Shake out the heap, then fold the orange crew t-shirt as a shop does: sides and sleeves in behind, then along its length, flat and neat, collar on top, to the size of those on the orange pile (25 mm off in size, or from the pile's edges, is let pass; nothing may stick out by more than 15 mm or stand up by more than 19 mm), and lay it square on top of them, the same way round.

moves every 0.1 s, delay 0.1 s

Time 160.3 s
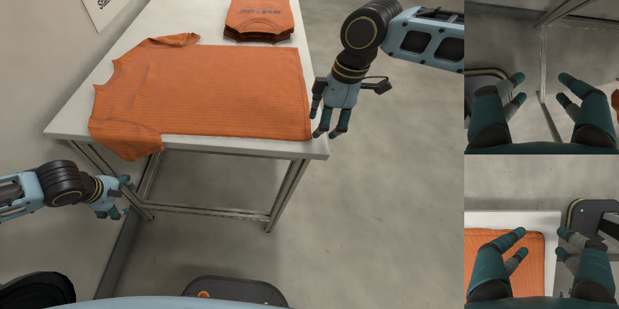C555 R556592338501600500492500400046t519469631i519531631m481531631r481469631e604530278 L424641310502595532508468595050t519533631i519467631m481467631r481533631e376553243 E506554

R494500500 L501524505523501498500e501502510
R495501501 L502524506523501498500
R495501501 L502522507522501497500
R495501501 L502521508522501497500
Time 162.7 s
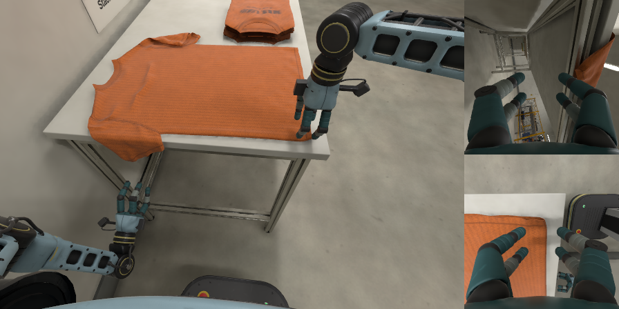C555 R548595339501600500491500400046t519469631i519531631m481531631r481469631e599530283 L426653324509472596498404473050t519533631i519467631m481467631r481533631e401595266 E506554

R498502499e497498501 L502483504522499497500e522521493
R498501499 L502482504521500498500e521519493
L501483503518500498500e519514495
R499500499 L501486502514500499500
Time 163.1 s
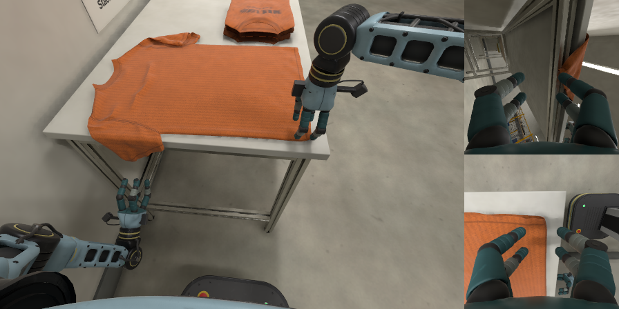C555 R547596339500600500491500400046t519469631i519531631m481531631r481469631e598530283 L426647326508449586495414449050t519533631i519467631m481467631r481533631e408602265 E506554

L501491500
L501495499504499500500
hold
L500499499501500500500
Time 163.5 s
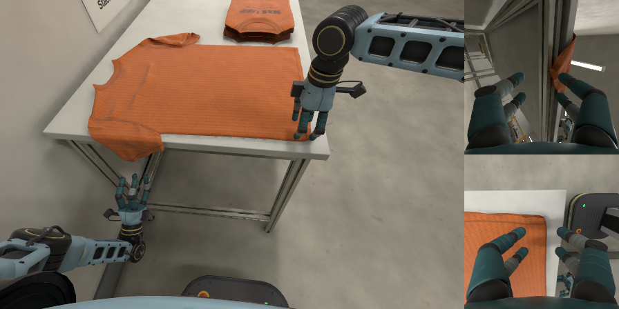C555 R547596339500600500491500400046t519469631i519531631m481531631r481469631e598530283 L427644326507439579495421439050t519533631i519467631m481467631r481533631e412604264 E506554

hold
hold
hold
R500501499 L502496504
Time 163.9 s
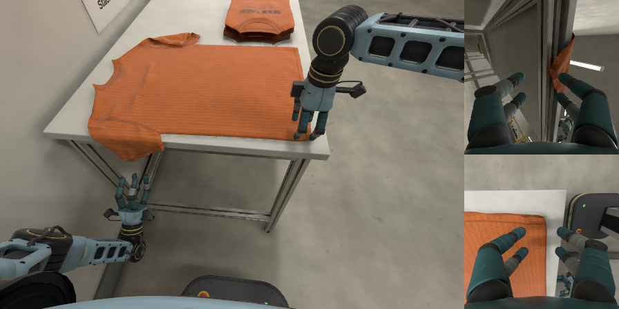C555 R547596339500600500491500400046t519469631i519531631m481531631r481469631e598530283 L427644326507438578495421438050t519533631i519467631m481467631r481533631e413605264 E506554

R500503499 L503493509
R500506499 L505488515501500500500e496496502
R500507499500499501500 L505484518502500499500e494496501
R500508499 L505480517e490494499
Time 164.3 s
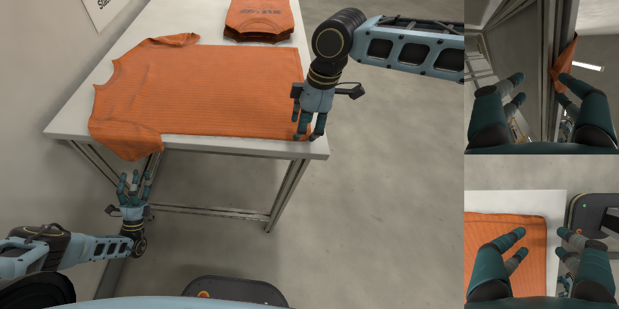C555 R547597339501600500491500400046t519469631i519531631m481531631r481469631e598530283 L428642330507438578494422438050t519533631i519467631m481467631r481533631e412604265 E506554

R500508499 L504477514503500500500e487493499
R500508499 L502475509504500500500e486492498
R500508499 L501474505505500500500
R500508499 L501473502506500500500
